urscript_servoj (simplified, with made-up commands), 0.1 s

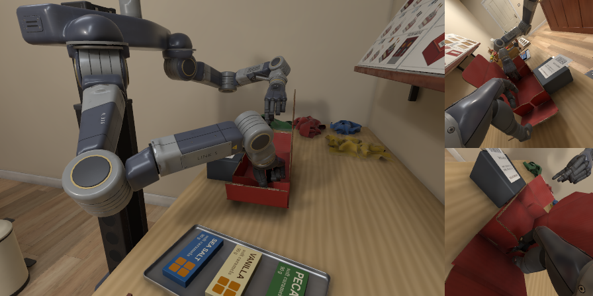R joints 51 56 -81 93 80 -68 -61, 475 -112 31, 22 0 -98, -1 100 0, 0, tips 15 38 124, 24 50 124, 7 50 124, -10 43 56, -22 41 51. L joints 62 76 -77 92 117 -81 -62, 438 183 161, 0 -17 -99, 0 99 -17, 57, tips 17 -3 121, 17 -96 123, 5 -55 108, -10 -40 66, -21 -39 60. Torso joints 531. Base. Camera 525 -714 378, -27 90 -34, 96 28 -1
right: servoj([0.8975, 0.9702, -1.4214, 1.6285, 1.3966, -1.1941, -1.0695])
right: rq_move(255)
right: set_thumb([0.015, 0.038, 0.124])
right: set_index([0.024, 0.050, 0.124])
right: set_middle([0.007, 0.050, 0.124])
right: set_ring([-0.010, 0.043, 0.056])
right: set_little([-0.022, 0.041, 0.051])
left: servoj([1.0841, 1.3180, -1.3358, 1.5980, 2.0382, -1.4120, -1.0845])
left: rq_move(102)
left: set_thumb([0.017, -0.003, 0.121])
left: set_index([0.017, -0.096, 0.123])
left: set_middle([0.005, -0.055, 0.108])
left: set_ring([-0.010, -0.040, 0.066])
left: set_little([-0.021, -0.039, 0.060])
set_torso([0.531])
set_base([0.000, 0.000, 0.0000])

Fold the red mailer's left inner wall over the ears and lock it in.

right: servoj([0.8951, 0.9606, -1.4312, 1.6128, 1.3920, -1.1900, -1.0802])
right: set_thumb([0.020, 0.074, 0.106])
right: set_index([0.020, 0.039, 0.118])
right: set_middle([0.004, 0.037, 0.116])
right: set_ring([-0.010, 0.044, 0.057])
right: set_little([-0.021, 0.041, 0.052])
left: servoj([1.0812, 1.3192, -1.3352, 1.5943, 2.0388, -1.4128, -1.0846])
left: rq_move(0)
left: set_thumb([0.016, 0.011, 0.123])
left: set_index([0.023, -0.103, 0.125])
left: set_middle([0.006, -0.100, 0.126])
left: set_ring([-0.010, -0.040, 0.065])
left: set_little([-0.021, -0.039, 0.059])
set_base([0.000, 0.000, -0.0002])
